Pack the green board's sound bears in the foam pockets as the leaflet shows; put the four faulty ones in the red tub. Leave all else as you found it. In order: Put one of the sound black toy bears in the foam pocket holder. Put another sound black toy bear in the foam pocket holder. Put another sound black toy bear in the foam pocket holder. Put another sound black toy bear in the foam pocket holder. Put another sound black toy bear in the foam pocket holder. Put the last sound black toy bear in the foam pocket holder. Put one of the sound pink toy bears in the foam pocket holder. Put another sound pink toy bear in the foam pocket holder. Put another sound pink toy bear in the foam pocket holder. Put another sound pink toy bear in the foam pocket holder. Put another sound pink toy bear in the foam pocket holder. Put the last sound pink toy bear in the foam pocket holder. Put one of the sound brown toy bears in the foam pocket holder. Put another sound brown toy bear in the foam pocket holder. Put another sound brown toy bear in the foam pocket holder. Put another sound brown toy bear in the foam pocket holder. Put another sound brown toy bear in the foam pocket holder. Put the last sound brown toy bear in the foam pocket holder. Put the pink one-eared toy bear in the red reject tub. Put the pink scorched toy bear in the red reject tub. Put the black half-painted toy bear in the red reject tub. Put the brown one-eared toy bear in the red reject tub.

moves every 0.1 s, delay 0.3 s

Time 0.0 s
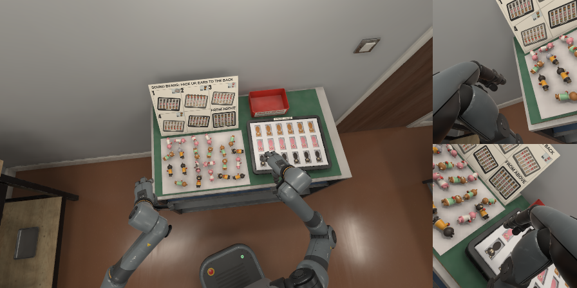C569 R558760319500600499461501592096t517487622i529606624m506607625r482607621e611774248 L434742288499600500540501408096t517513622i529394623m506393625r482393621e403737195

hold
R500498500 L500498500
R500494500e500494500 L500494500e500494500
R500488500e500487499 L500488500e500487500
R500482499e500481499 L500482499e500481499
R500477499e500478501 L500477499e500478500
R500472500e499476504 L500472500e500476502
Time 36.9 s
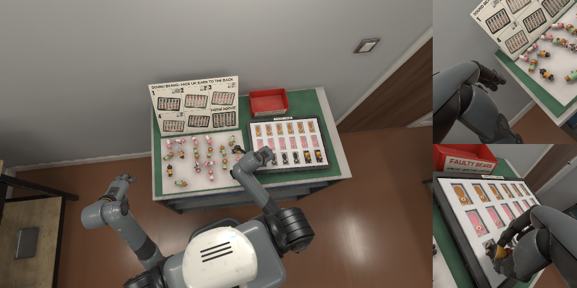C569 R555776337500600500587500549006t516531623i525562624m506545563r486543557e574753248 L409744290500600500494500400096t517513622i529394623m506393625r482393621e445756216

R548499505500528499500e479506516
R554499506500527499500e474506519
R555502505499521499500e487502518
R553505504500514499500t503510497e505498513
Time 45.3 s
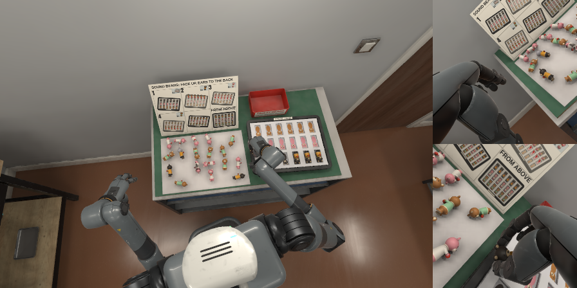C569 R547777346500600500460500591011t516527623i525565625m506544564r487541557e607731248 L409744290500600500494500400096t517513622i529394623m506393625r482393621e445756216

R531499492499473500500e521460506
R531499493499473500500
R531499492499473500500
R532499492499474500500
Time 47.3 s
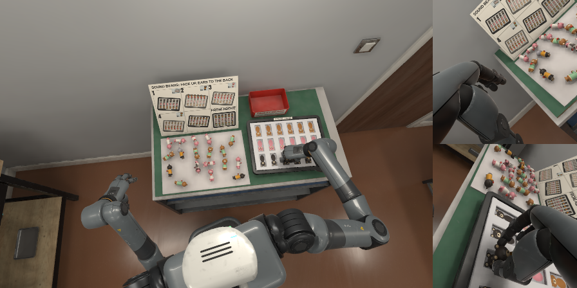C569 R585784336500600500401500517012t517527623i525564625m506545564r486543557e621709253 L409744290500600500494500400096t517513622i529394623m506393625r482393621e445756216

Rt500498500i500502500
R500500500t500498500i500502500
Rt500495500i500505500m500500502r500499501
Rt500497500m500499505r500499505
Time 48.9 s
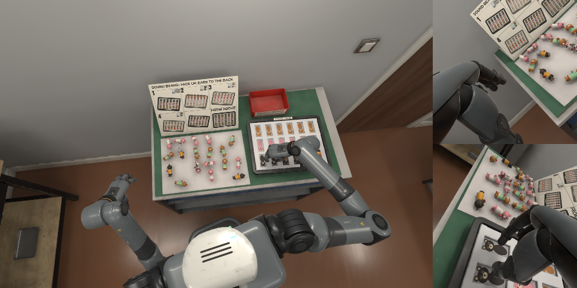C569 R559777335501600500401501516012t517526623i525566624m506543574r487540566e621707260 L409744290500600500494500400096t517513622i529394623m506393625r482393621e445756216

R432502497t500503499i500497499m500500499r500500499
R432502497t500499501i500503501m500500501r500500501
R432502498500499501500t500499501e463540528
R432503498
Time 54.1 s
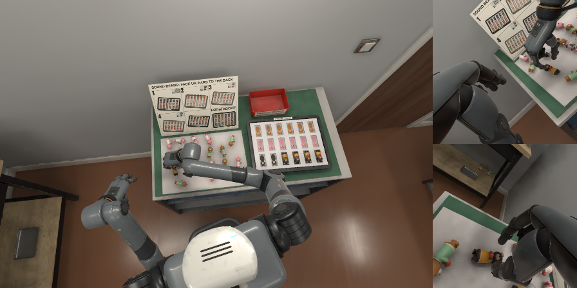C569 R446786328500600500400500506016t517524624i526569625m506544575r487540567e554742300 L409744290500600500494500400096t517513622i529394623m506393625r482393621e445756216

R501516499t500506500i499494500
R500511500t500506500
R500506500t500499500i499494500
Ri499494500
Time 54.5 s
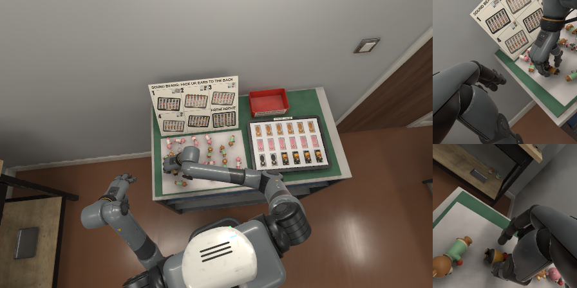C569 R445793326500600500400500502012t517527624i525567625m506544575r487540567e553743299 L409744290500600500494500400096t517513622i529394623m506393625r482393621e445756216

Rt501504499i500496499m500500499r500500499
Rt501509498i500496498m500500497r500500497
R501498500
R501489500t501509498i500495498m500500497r500500497
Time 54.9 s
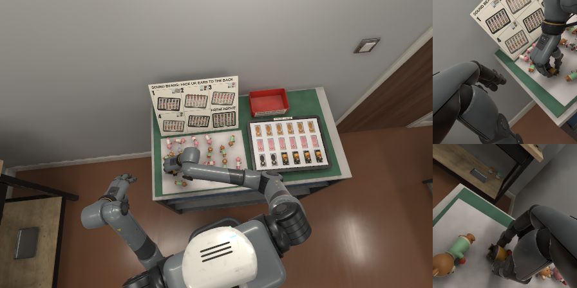C569 R445795326500600500400500502010t517526624i525561625m506544575r487540567e553743299 L409744290500600500494500400096t517513622i529394623m506393625r482393621e445756216

R502478501i499493498m500500497r500500497
R512465502500503500500t501507499m500500497r500500497
R524459502500508500500i499492498m500500497r500500497
R538470504500517500500t501508499m500500497r500500497
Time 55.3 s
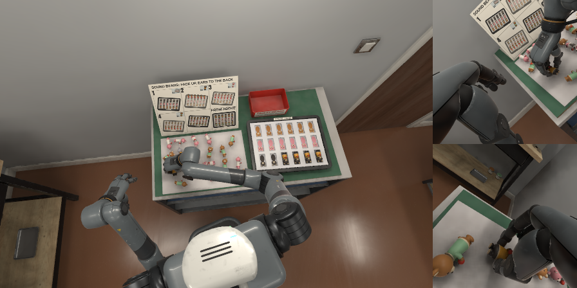C569 R445790326500600500400500502007t516530623i525563625m506544571r487540563e554742300 L409744290500600500494500400096t517513622i529394623m506393625r482393621e445756216

R546487505499524500500t502509498i499491497m500500497e536511474
R544497504499527500500t502510498i499490497m500500497r500501498e531513467
R537499503500528499500t503511497i499489496m500500497r500501498
R532499504500529499500m500501498
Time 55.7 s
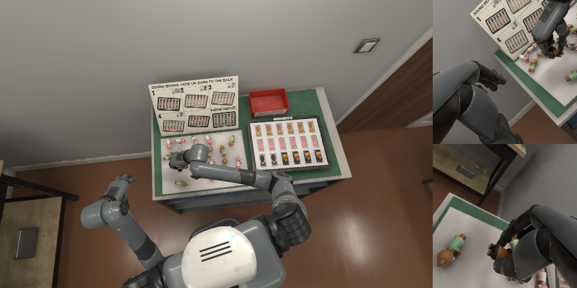C569 R460778328499600500403499524007t516530624i525563625m506544567r487540559e567744294 L409744290500600500494500400096t517513622i529394623m506393625r482393621e445756216

R530500504500529499500m500501498r500501499
R530500503500528499500
R531500503500528500500
R531500504500528500500
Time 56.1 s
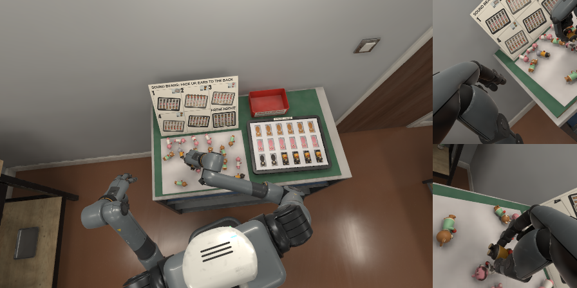C569 R474777329500600500421500562007t516530624i525562625m506545564r487542557e575748281 L409744290500600500494500400096t517513622i529394623m506393625r482393621e445756216

R530500503500529499500
R530500503500529499500
R530500504500529499500
R530500504500528500500
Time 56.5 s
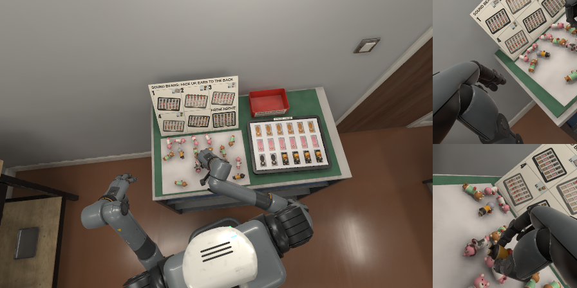C569 R487777331499600500453500588007t516530624i525562625m506545563r487542557e576751268 L409744290500600500494500400096t517513622i529394623m506393625r482393621e445756216

R531500503500528500500
R531500503500529499500e493503485
R530500503499529499500
R530500504499528499500
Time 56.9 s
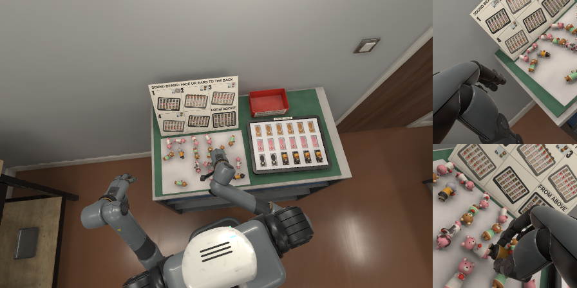C569 R500777332499600500492500600007t516530624i525562625m506545563r487542557e575753258 L409744290500600500494500400096t517513622i529394623m506393625r482393621e445756216

R531501503500528499500
R531500503500529499500
R530500503500529499500
R530500503500528499500e486502497
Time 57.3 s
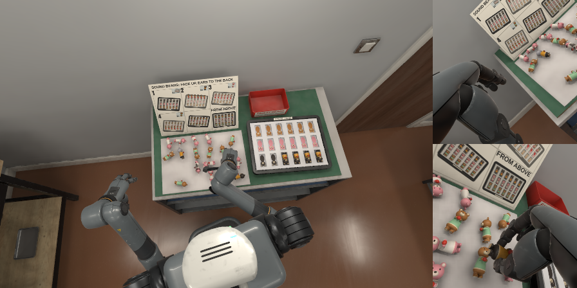C569 R514776333499600500534500594007t516530624i525562625m506545563r487542557e570754253 L409744290500600500494500400096t517513622i529394623m506393625r482393621e445756216

R530500503500528500500e487502499
R531500504499529500500
R531500503499528499500
R530500503500528499500
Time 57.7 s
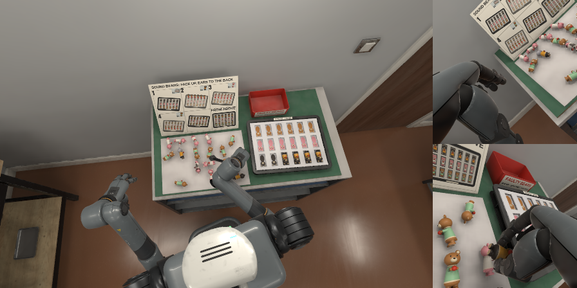C569 R527776335499600500569500572007t516530624i525562625m506545563r487542557e565755250 L409744290500600500494500400096t517513622i529394623m506393625r482393621e445756216

R530500504500528499500
R531499504500528500500e473501505
R532499504500528500500e463500503
R535499504500528499500e460498506
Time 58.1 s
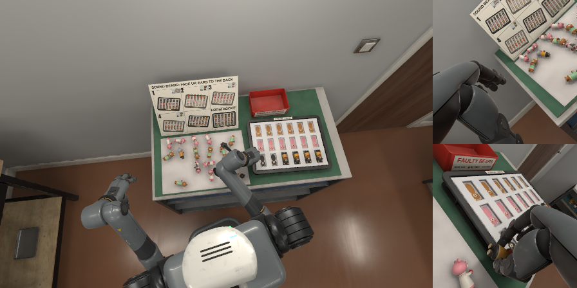C569 R540776336500600500593500538007t516530624i525562625m506545563r487542557e557756251 L409744290500600500494500400096t517513622i529394623m506393625r482393621e445756216

R540500504500527499500e466497512
R546502504499523499500e484498515
R549505505499517499500e503500516
R539507505500510499500e515501509
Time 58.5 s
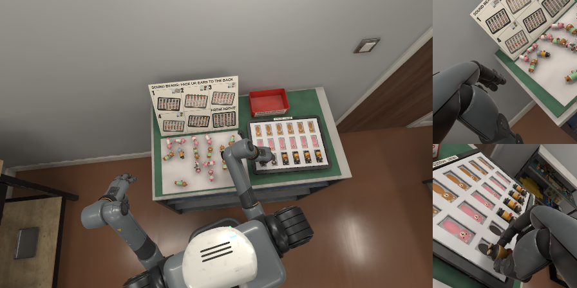C569 R555775338499600500600501497007t516530624i525562625m506545563r487542557e542755254 L409744290500600500494500400096t517513622i529394623m506393625r482393621e445756216

R525509503e519502502
R511506501e513502499
Re505501499
hold
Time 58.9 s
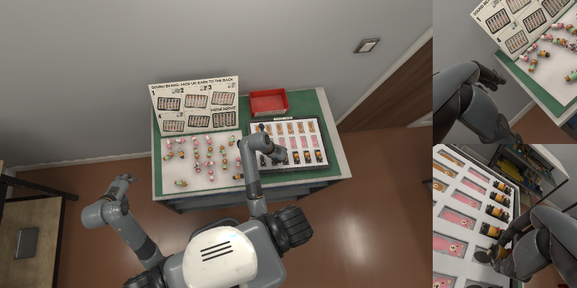C569 R571778340500600499598500480007t516530624i525562625m506545563r487542557e546756259 L410744290500600500494500400096t517513622i529394623m506393625r482393621e445756216

hold
R498507501500498500500e507501497
R497513502500497500500e513501496
R497515501500497500500e514500495
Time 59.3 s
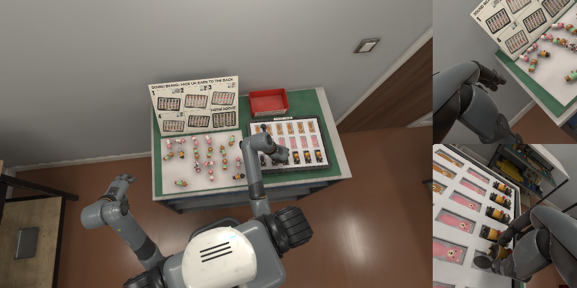C569 R572779340500600500598500481007t516530624i525562625m506545563r487542557e547756258 L409744290500600500494500400096t517513622i529394623m506393625r482393621e445756216

R498513500500497501500t503508498i499492498e511500495
R499510500t501503499i500497499
R500506500t500499500i500501500
Ri500501500
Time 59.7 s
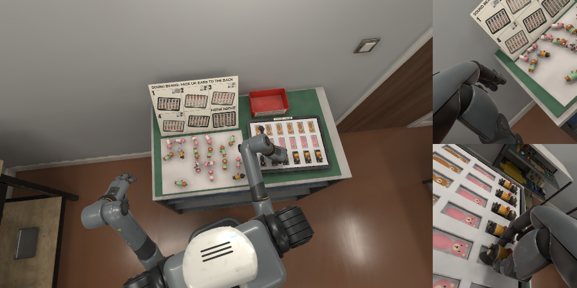C569 R571785340500600500599500485007t516530624i525562625m506545563r487542557e552756257 L409744290500600500494500400096t517513622i529394623m506393625r482393621e445756216

Rt500498500i500502500
Rt500498500i500502500
Rt500494500i500505500m500500502r500499501
Rt500494500i500506500m500499506r500499505
